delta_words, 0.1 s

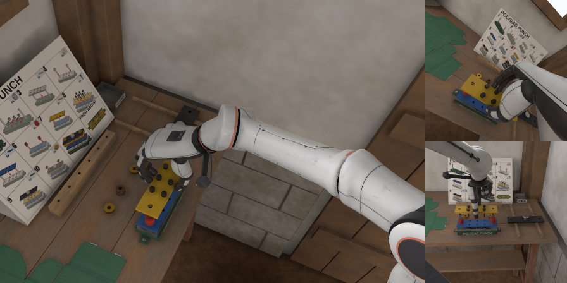R -17 858 546, -1 100 0, -93 -1 37, 52, tips 21 28 176, 34 101 178, 9 101 178, -14 61 79, -31 60 72. Base. Camera 997, 10 78 62, 99 -12 0

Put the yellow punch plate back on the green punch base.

R down 7 away 1 tipnear 1 close 15t502527494i498486497m500487496r500500500l501500500
